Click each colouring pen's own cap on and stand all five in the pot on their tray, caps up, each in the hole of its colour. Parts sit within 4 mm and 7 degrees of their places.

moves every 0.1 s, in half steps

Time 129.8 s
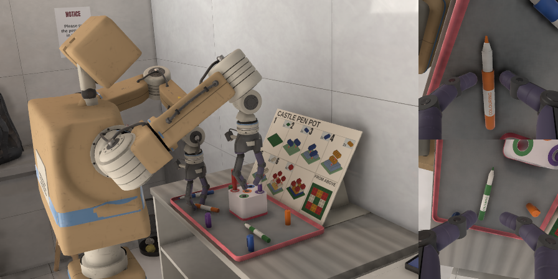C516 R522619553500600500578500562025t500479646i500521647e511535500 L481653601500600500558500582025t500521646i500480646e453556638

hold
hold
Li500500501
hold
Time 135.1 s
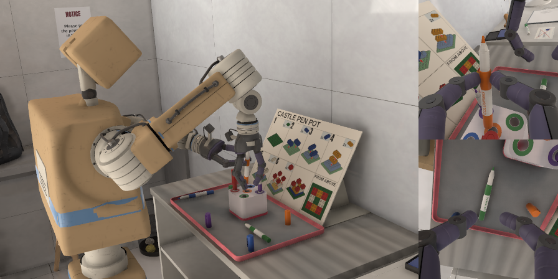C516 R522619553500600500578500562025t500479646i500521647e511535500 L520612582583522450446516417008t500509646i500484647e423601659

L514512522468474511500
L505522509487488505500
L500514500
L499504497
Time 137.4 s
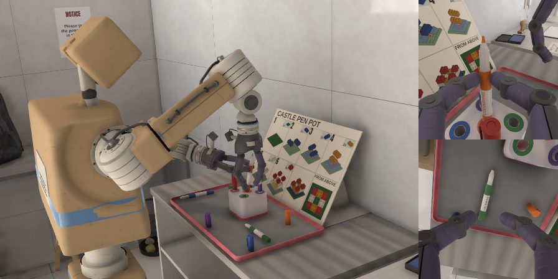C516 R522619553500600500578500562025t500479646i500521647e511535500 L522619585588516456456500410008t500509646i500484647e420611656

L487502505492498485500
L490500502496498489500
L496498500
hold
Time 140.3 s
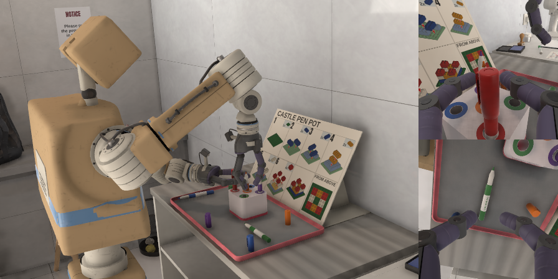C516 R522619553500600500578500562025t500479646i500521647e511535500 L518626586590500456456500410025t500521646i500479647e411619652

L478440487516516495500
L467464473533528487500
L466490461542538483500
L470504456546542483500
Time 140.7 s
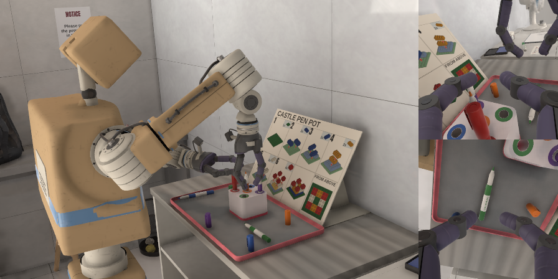C516 R521619553500600500578500562025t500479646i500521647e511535500 L512618581581504441442522421025t500521646i500480647e413610659

L471512459548542484500
L468512464551544483500
L464512473553544483500
L462510482553544483500
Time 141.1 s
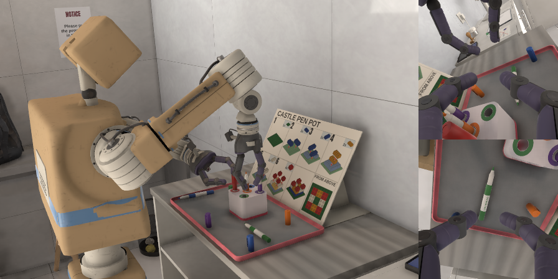C516 R522619553500600500578500562025t500479646i500521647e511535500 L506621574564518425428550451025t500521646i500480647e418600662

L462510490550542484500
L463510498551542487500e537428507
L464510509551542487500
L466510519553542488500
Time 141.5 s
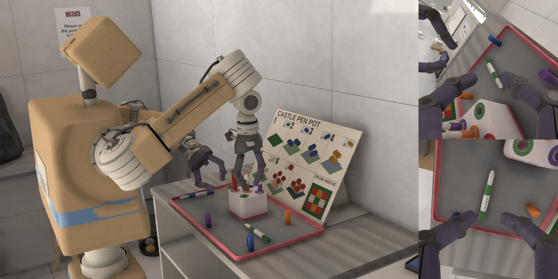C516 R522619553500600500578500562025t500479646i500521647e511535500 L497625573540545420428570503025t500521646i500480647e425586664

L465510530554540491500
L465510539555540493500
L464510551556540494500
L466512561557538497500
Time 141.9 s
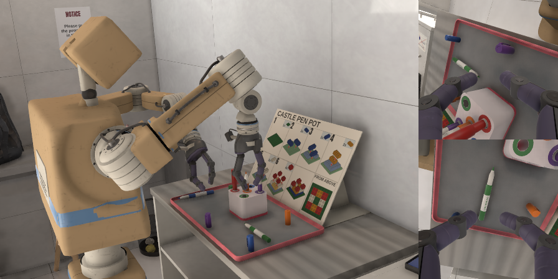C516 R522619553500600500578500562025t500479646i500521647e511535500 L489628583522572434441563550025t500521646i500480647e430571663

L467514571558536500500e527418473
L470514579559534502500e527428471
L469512590560530505500e525436468
L469514590556526508500e525450468
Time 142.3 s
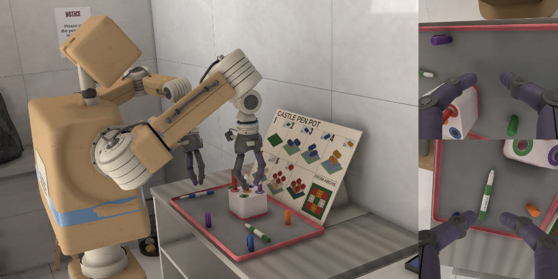C516 R522619553500600500578500562025t500479646i500521647e511535500 L482632602508594467458533584025t500521646i500480647e434555658

L472518589551524509500e522450464
L475520583549520509500e522454464
L483528554533512505500e521482475
L491532522514506503500
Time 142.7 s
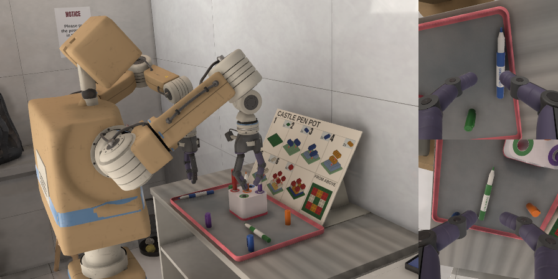C516 R522619553500600500578500562025t500479646i500521647e511535500 L476637619501600498470502595025t500521646i500480647e437547652

L496522505
L498506499503500499500
hold
L498498495
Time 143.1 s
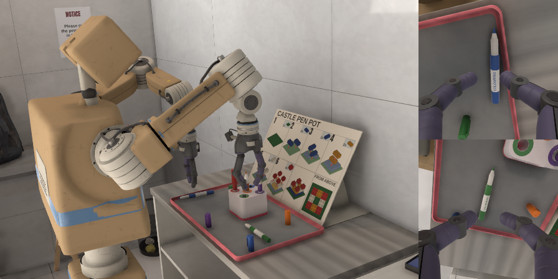C516 R522619553500600500578500562025t500479646i500521647e511535500 L476640620500600500470500595025t500521646i500480647e439549652

L498502495
L498518495
L495536496
L497542496500500500500
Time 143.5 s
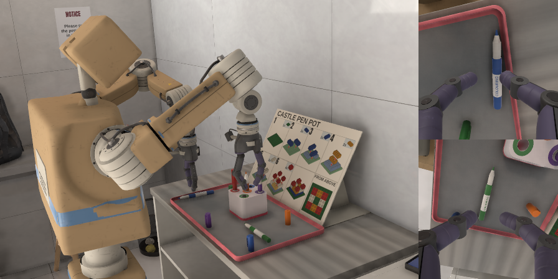C516 R522619553500600500578500562025t500479646i500521647e511535500 L476645620500600500470500596025t500521646i500480647e440552652

L498536495
L500520487
L503504481
L504498478
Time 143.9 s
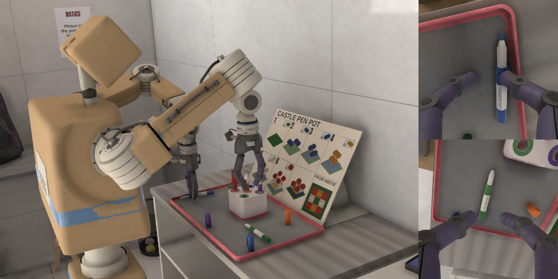C516 R522619553500600500578500562025t500479646i500521647e511535500 L476650618500600500470500596025t500521646i500480647e442555651

L504498478t500500501
L503494484
L501492489t500497501
L498492495t500497500
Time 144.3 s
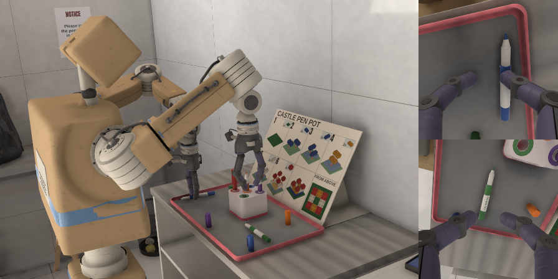C516 R522619553500600500578500562025t500479646i500521647e511535500 L477649615500600500470500596025t500522646i500480647e444555649

hold
L498496499t500500499
hold
Lt500501500
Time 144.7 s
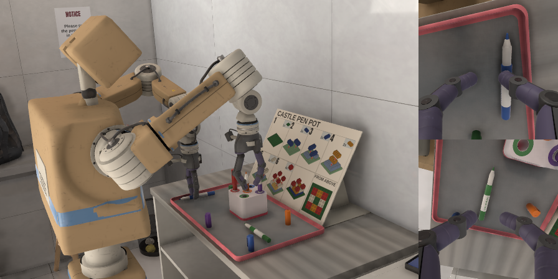C516 R522619553500600500578500562025t500479646i500521647e511535500 L477649615500600500470500596024t500520646i500480647e444555649

hold
L498498499
L496500509
L492502521
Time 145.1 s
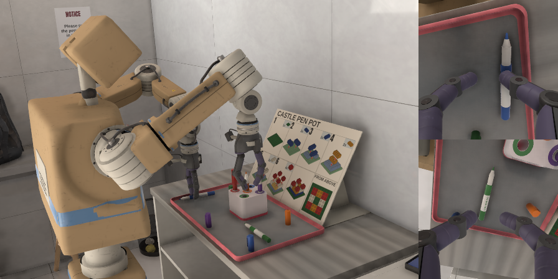C516 R522619553500600500578500562025t500479646i500521647e511535500 L477649615500600500470500595024t500521646i500480647e443555649

L491508518
L495514506500498500500
L500512496
L503508488
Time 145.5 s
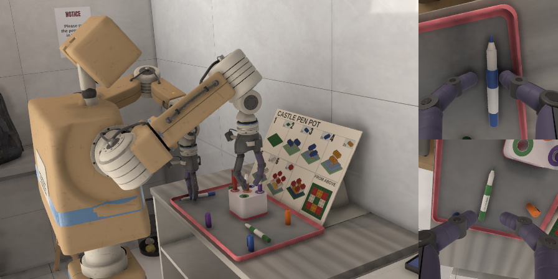C516 R522619553500600500578500562025t500479646i500521647e511535500 L476652618500600500469500595025t500521646i500480647e443557651

L502504487
L501502489
L499502493
Li500499500
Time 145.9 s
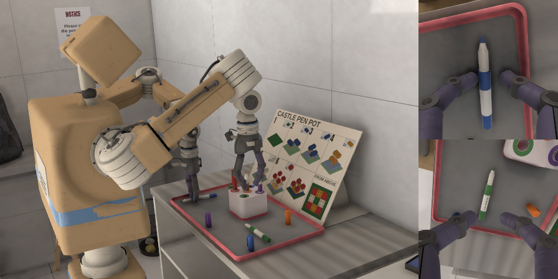C516 R522619553500600500578500562025t500479646i500521647e511535500 L477653616500600500469500595025t500522646i500481647e444558650

hold
Li500498500
Lt500495499i500502500
Lt500494499i500504500
Lt500494500
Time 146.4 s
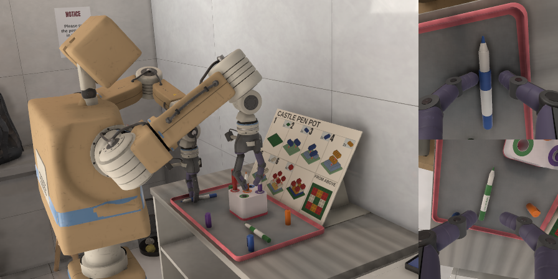C516 R522619553500600500578500562025t500479646i500521647e511535500 L477653616500600500469500595021t500519646i500482646e444558650

Lt500495500i500504500
Lt500495500i500505500
Lt500494500i500505500
Li500505500
